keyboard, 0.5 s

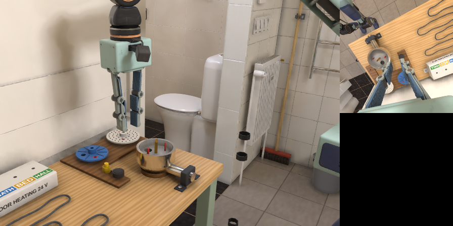R -84 292 699, 2 100 0, -69 2 -72, 27. Camera 454, 1 36 93, 100 -4 0

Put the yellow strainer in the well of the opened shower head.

> a46 f82 w18 i1 j1
